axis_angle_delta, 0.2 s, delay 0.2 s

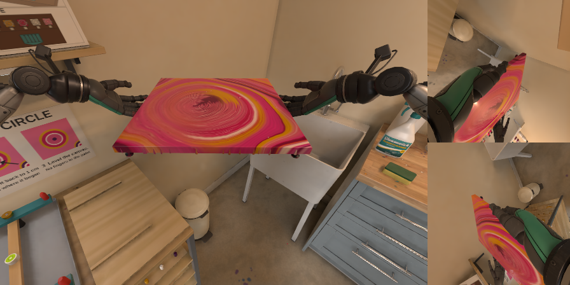R 570 -190 489, 51 85 14, 43 -11 -90, 15, tips 69 88 87, 30 114 118, 6 122 125, -19 114 119, -42 97 103. L 571 192 489, 50 -86 13, -43 -11 90, 16, tips 69 -87 87, 30 -114 118, 5 -122 125, -19 -115 119, -42 -97 103. Base. Head 0 38. Camera 89 -1 665, 79 0 -62, 0 -100 0

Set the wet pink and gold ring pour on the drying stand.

right position: -0.1 0.1 0.1; gripper: 1.4; thumb: 0.0 0.0 0.0; index: -0.1 0.0 0.0; middle: 0.1 -0.2 0.1; little: 0.0 -0.1 0.1
left position: -0.1 0.0 0.1; rotation: -0.82 -0.55 -0.17 0.1; gripper: 1.4; thumb: 0.0 0.0 0.0; index: -0.1 0.1 0.0; middle: 0.1 0.3 0.1; little: 0.0 0.1 0.1
base: -1.4 0.9 1.5
